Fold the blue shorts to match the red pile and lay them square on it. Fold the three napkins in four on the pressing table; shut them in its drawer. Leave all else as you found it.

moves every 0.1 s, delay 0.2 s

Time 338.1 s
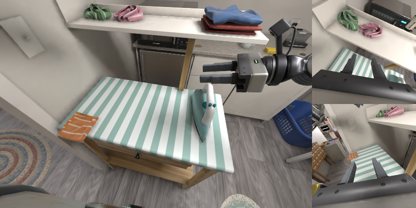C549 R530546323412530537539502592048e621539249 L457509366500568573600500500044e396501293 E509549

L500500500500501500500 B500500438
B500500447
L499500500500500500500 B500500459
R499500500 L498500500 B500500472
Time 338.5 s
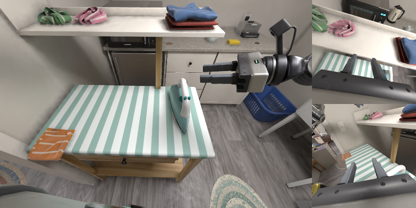C549 R530546323412530537539502592048e621539248 L457509366500568573600500500044e396501294 E509549

B500500486
R498500500 L498500499
hold
L499499500
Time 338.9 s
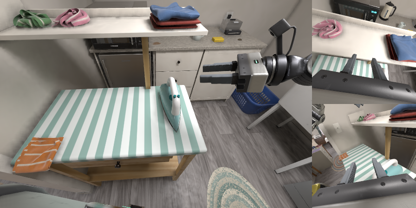C549 R530546323412530537539502592048e622539246 L456509366500568573600500500044e398501296 E509549

hold
hold
hold
hold
E511489
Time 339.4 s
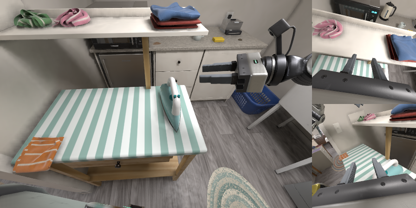C549 R529546323412530537539502592048e622539246 L456509366500568573600500500044e398501296 E509549

E535466
E558442
E567433
E552448
hold
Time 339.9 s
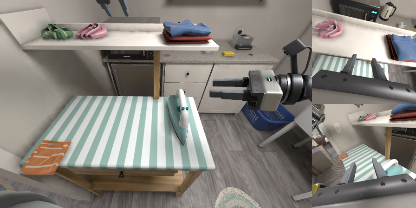C542 R540549317417530547550502587048e623542230 L472511369509568573599500488044e406503305 E515542

hold
hold
hold
hold
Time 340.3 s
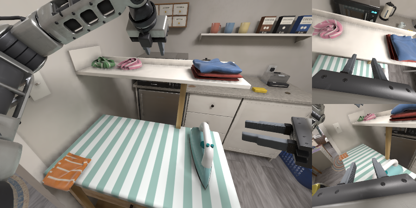C532 R555552306427530561564502577048e621546205 L497515369521568570596500471044e421507318 E526532

hold
L494501504
L487502509500499500503
L480503514
L475504517499499500500
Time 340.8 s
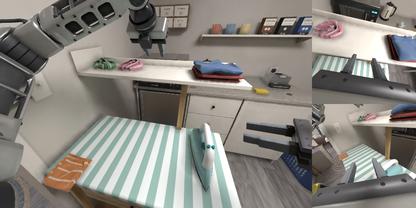C532 R555553305427530561565502576048e621546205 L496515370522568570596500471044e420508318 E526532

L470505520499498500500
L468505522499498500504
L467505522499498501500
L467505522
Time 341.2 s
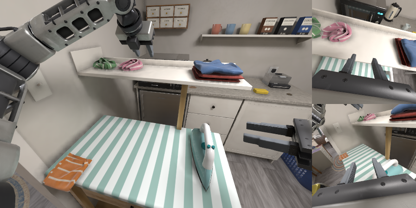C532 R555552305427530561565502576048e621546205 L484517378520569570596500473051e414511317 E526532

L467506523499498500500
L467506523499498500504e489504494
L468505522500498500500
L467504522500498500500
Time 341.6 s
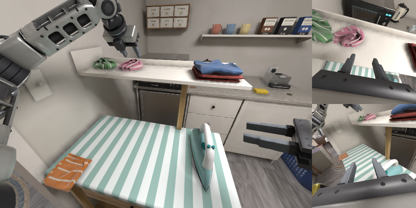C532 R555552305427530561565502576048e621546205 L470520388518570569597500476055e408515315 E526532

L467506522499498501500
L468505522499498501504
L470505521
L473504519500498500500
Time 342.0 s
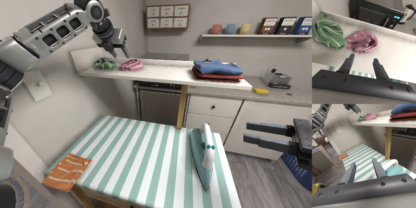C532 R555552305427530561565502576048e621546205 L455522398515571569598500478059e405517313 E526532

L478503514
L485502510500499500500
L493501505
hold
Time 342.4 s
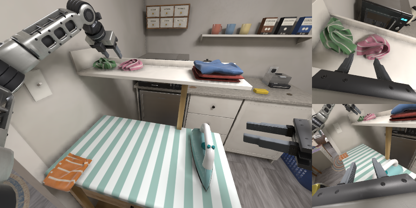C532 R555552305427530561565502576048e621546205 L444524405514572568598500480059e405519313 E526532

L500500500
hold
L500501501500500500496
L500502504500499500500
L501504507500498500486
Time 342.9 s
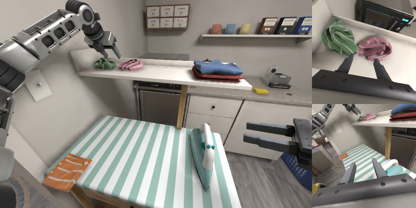C532 R555552305427530561565502576048e621546205 L443524406514572568598500480059e405519313 E526532

L501507511500497500500
L501509514500497500487
L500511514500496500500
L501514513500496500490
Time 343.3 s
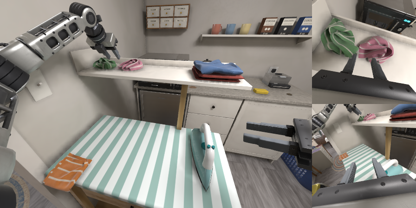C532 R555552305427530561565502576048e621546205 L443526409512572569599500483044e407519314 E526532

L501515512500496500500e506500503
L501516510500497500500
L501515507500498500500
L501516505
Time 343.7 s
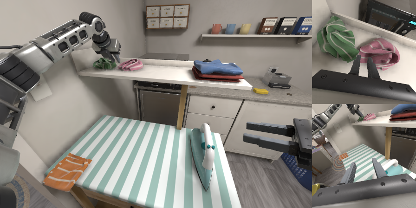C532 R555552305427530561565502576048e621546205 L444532415508572569599500489021e411519317 E526532

L501513503
L500509502
L500505501
hold
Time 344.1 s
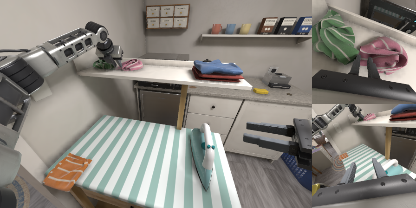C532 R555553305427530561565502576048e621546205 L444538418507572569600500490021e411521318 E526532

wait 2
L500501499
L501502499
L501503499
hold
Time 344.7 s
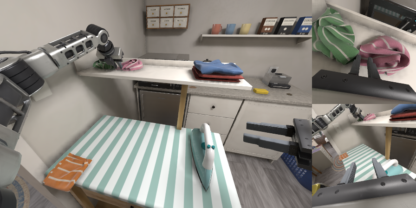C532 R555553305427530561565502576048e621546205 L444539418507572569600500490021e411522318 E526532

L500502500
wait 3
L500503501
L500504501
L500504501
L500504501500500501500
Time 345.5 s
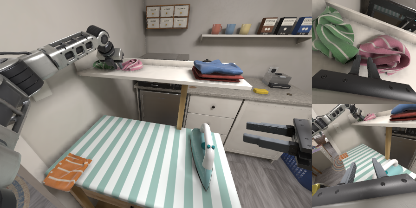C531 R555552305427530561565502576048e621546205 L445540418507572569600500490020e411522318 E526532

hold
L500505502499500500495
L500505502499500500500
hold
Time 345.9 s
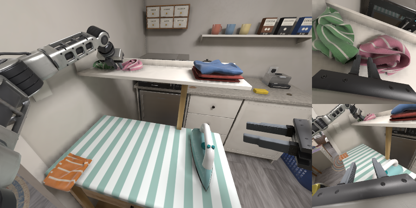C531 R555552305427530561565502576048e621546205 L445540418507571570600500490020e410522318 E526532

hold
L499505501499500501496
hold
L499505501499500500496
hold
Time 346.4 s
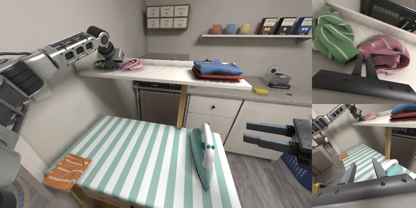C531 R555553305427530561565502576048e621546205 L445540418507571570600500490012e410522318 E526532

L499505502499500501497
hold
L499505501499500501507
hold
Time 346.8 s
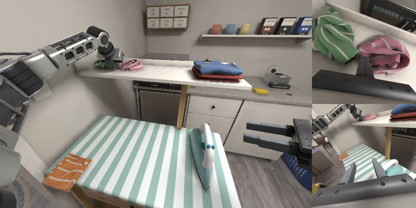C531 R555552305427530561565502576048e621546205 L445540418507571570600500490000e411522318 E526532

hold
L500506502
L500506502499500500495
L500505501
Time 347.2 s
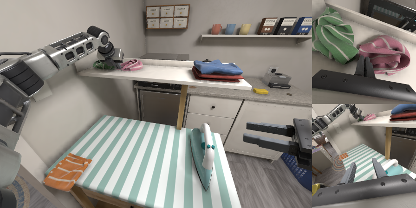C531 R555552305427530561565502576048e621546205 L445540418507571570600500490004e411522318 E526532

hold
L499506501
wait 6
L499506502
hold
hold
L499505501
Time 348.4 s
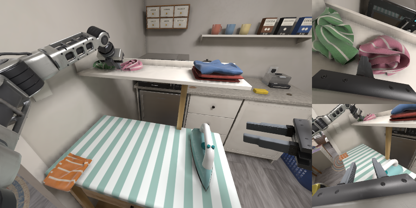C531 R555552305427530561565502576048e621546205 L445540418507571570599500490000e411522318 E526532

L499503502
L500502503498499500500
L500501503
L500500505
L500500507
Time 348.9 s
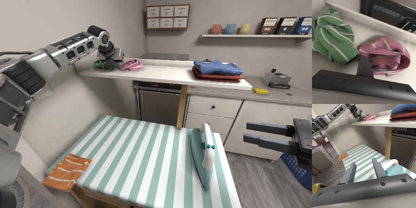C531 R555552305427530561565502576048e621546205 L445540419507572569600500491000e412522318 E526532

L501501506
L501502504
L500504502
L500505501
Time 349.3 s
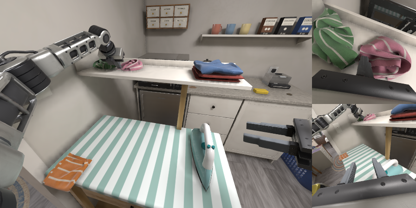C532 R555552305427530561565502576048e621546205 L445540421507572569600500491000e414522319 E526532

hold
hold
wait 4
L500504499
L500504497
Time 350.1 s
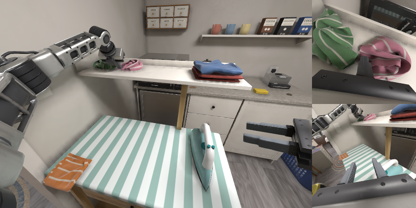C531 R555552305427530561565502576048e621546205 L445540421507572569600500491000e414522320 E526532

L499505494499499500500
L499506491
L499507490499498501500
L499509489498498501500
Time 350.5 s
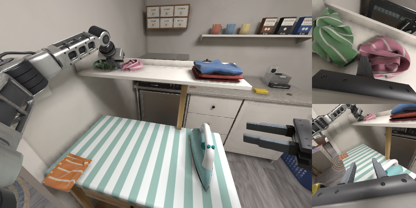C531 R555552305427530561565502576048e621546205 L445540419506571570600500491000e413522319 E526532

L499510489
L499512489498498501500
L499513488
L499514488497498501500
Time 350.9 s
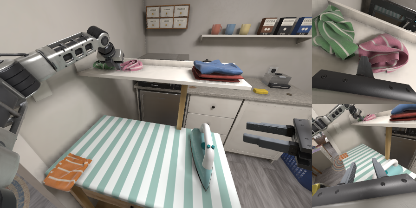C531 R555552305427530561565502576048e621546205 L445540415505571571600500493000e409523317 E526532

L498515488
L499516488496498501500
L498517487
L499518487495498501500
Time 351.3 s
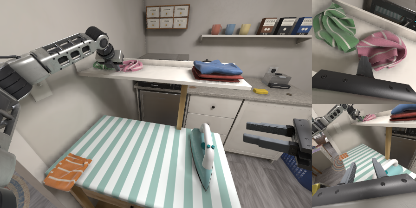C531 R555553305427530561565501576048e621546205 L445540410503570572600500496000e405524315 E526532

L499519487495498501500
L499520487495498501500
L499521488495498501500
L499521488
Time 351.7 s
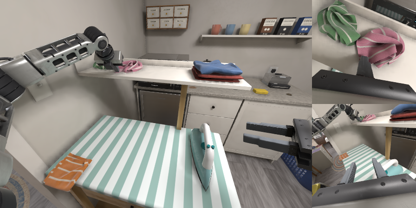C531 R555553305427530561565501576048e621546205 L446540405502569572600500498000e402524313 E526532

L499522489494498501500
L499522492
L499522494
hold
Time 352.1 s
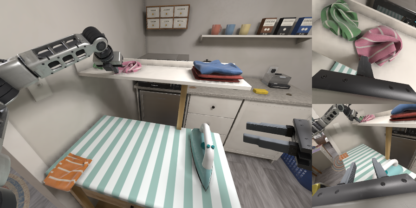C531 R555553305427530561565501576048e621546206 L446540400500568573600499500000e399525311 E526532

hold
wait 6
L498518499
L498514499
L499509501
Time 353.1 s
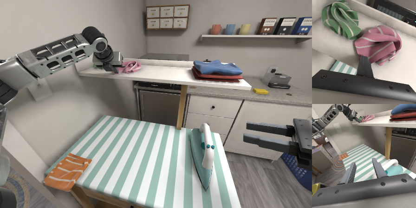C531 R555552305427530561565501576048e621546206 L447540399500568573600499500000e399525310 E526532

L499505504
L500504509
L502504512
L502504508
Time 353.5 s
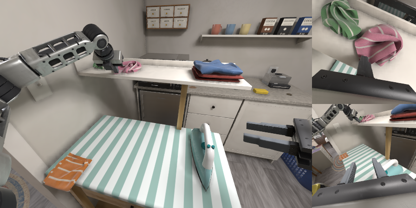C531 R555552305427530561565502576048e621546205 L447540400499571570600500501000e400524311 E526532

hold
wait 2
L500500502
L500496503
L499495507
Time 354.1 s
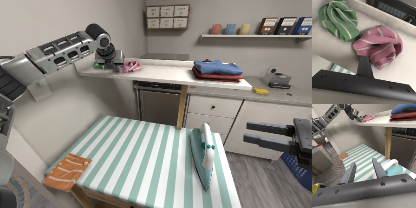C531 R555552305427530561565502576048e621546205 L447540402499572569600500501000e403524313 E526532

L500497510
L500501509
L500505506
L500506503
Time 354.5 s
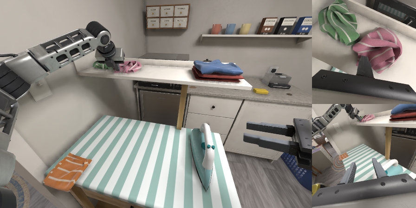C532 R555552305427530561565502576048e621546205 L447539405499572569600500501000e405523314 E526532

L500505500
L500504496
L499504492
L499504488
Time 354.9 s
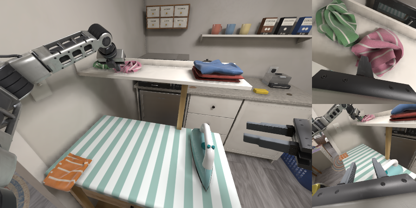C531 R555552305427530561565502576048e621546205 L447540407499572569600500501000e405523315 E526532

L499504486
L499504486
L499504486
L500504486
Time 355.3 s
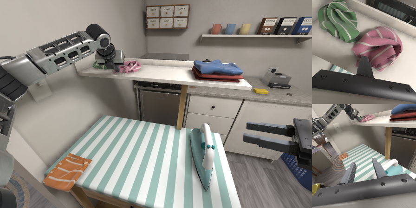C531 R555552305427530561565502576048e621546205 L447540402499572570600500501000e402524313 E526532

L500504487
L500504489
L500504491
hold
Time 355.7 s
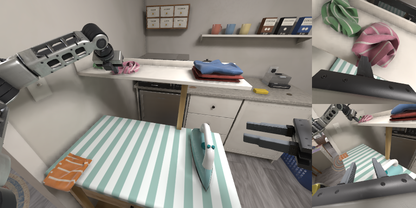C531 R555552305427530561565502576048e621546205 L448540396499571570600500501000e399525310 E526532

hold
hold
hold
L499504498
L499504496
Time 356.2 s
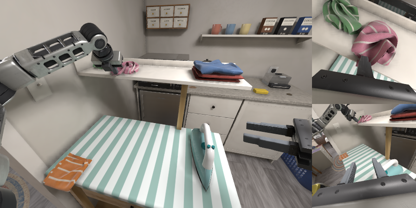C531 R555552305427530561565502576048e621546205 L448540394499572570600500501000e398525309 E526532

L499504494
L499503493499500500510
L499503492500500500506
L500502492501500500500
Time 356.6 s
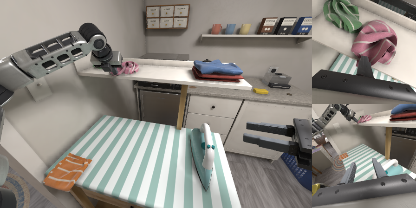C531 R555552305427530561565502576048e621546205 L447540393499572570600500501003e398525309 E526532

L500499492502500500500
L500496493503500500508
L500494494503500500500
L501494494502500500500
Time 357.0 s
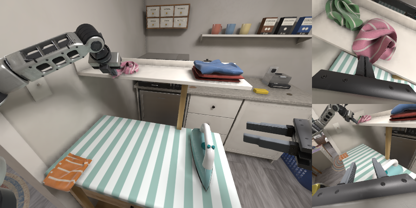C532 R555552305427530561565502576048e621546205 L447540389500570572600500501002e395526307 E526532

L501495496502500500500
L501497497
L500498499501500500500
L500499500500500500504
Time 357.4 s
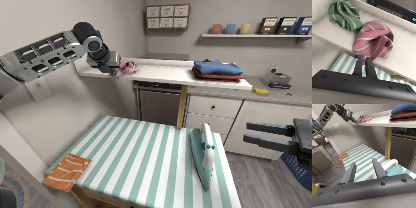C532 R555552305427530561565502576048e621546205 L448538387500567574600500500010e394526305 E526532

L500500500
hold
L500500500500500500497
hold
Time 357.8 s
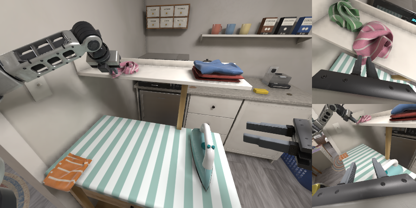C532 R555552305427530561565502576048e621546205 L448538387500567574600500500014e394526305 E526532

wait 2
L501501500 B500500501
R499500501 B500500503
R498500501 L502500501500501500500 B500500504
R498500501500499500500 L503500501 B500500506
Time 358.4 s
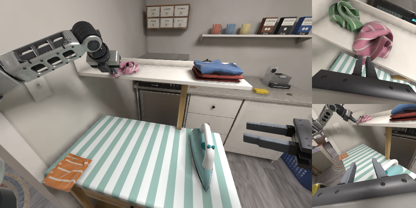C532 R555552305427530561565502576048e621546205 L448538387500567574600500501011e394526305 E526532

R498500501 L505500501500501500500 B500500508
R498500502 L507500502 B500500509
R498500502500499500500 L509500503500501500500 B500500510
R498500502 L510500503500502500500 B500500512
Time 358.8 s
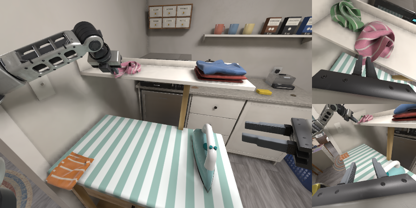C532 R554552306426530561564502577048e621546206 L449538387500567574600500499011e395526306 E526532

R497500502 L511500503500502500500 B500500514
R497500501500499500500 L513500503500502500500 B500500515
R498500501 L516500503500503500500e506496505 B500500517
R499500501 L517500503500503500500e508494506 B500500518
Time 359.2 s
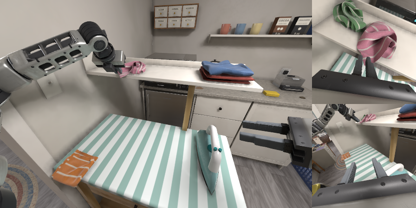C532 R553553307426530560563502577048e621546208 L454538388502567574600500497011e397525308 E526532

R498500501 L518500503500503500500 B500500519
R498500501 L521500504500504500500 B500500520
R498500501500499500500 L522500504500504500500 B500500521
R499500501 L523500503500504500500 B500500521
